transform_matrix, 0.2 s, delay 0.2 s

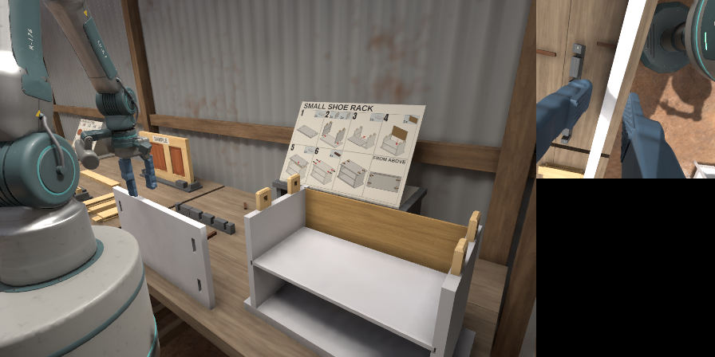R 351 96 1053, 0 0 -100, -93 36 0, 40. Base. Camera -284 -555 1361, 88 34 -33, 34 -94 -5
matrix: -0.365 -0.931 0.000 0.351 -0.931 0.365 0.000 0.096 0.000 0.000 -1.000 1.053; gripper: 0.040
base: 0.000 0.000 0.000

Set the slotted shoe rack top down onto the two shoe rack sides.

matrix: -0.365 -0.931 0.000 0.355 -0.931 0.365 -0.001 0.088 0.001 -0.001 -1.000 1.032
